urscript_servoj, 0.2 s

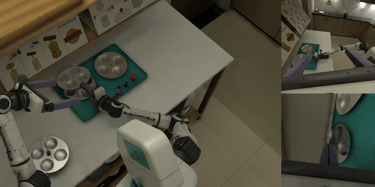R joints 26 39 -35 99 -9 -49 -31, 675 -307 835, 94 -13 -33, -33 4 -94, 2. L joints 105 3 -32 38 107 -104 153, 497 -48 1279, -20 -84 -50, -96 7 27, 128. Torso joints 281. Base. Camera -86 406 2466, 27 -45 -85, -77 -63 10
servoj([0.4622, 0.6736, -0.6159, 1.7247, -0.1565, -0.8564, -0.5398]) # right
rq_move(252) # right
servoj([1.8390, 0.0513, -0.5622, 0.6695, 1.8723, -1.8215, 2.6719]) # left
rq_move(0) # left
set_torso([0.281])
set_base([0.000, 0.000, 0.0000])

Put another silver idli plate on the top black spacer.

servoj([0.4364, 0.6663, -0.5971, 1.7365, -0.2316, -0.8280, -0.5053]) # right
rq_move(255) # right
servoj([1.8383, 0.0520, -0.5619, 0.6722, 1.8726, -1.8212, 2.6734]) # left
